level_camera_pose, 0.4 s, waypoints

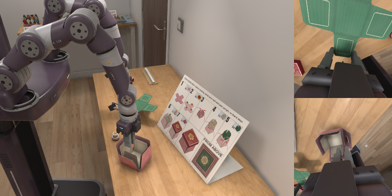R -75 693 742, -1 100 -1, -50 -1 -86, 13. L -127 742 1135, 1 100 0, -50 0 -86, 57. Base. Camera 835, 0 55 84, 100 1 0
R481673435499600499450499414013 L468685534501600500450500414057 B500500500

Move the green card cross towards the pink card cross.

R481673435499600500450499414013 L462693530500600500422500437051
